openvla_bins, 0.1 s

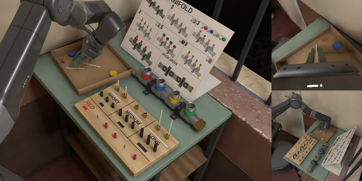R -237 -117 1224, -69 51 51, -3 -72 69, 15. Base. Camera 855, 7 -69 -72

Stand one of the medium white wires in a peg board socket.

128 131 132 128 128 128 34 128 128 128
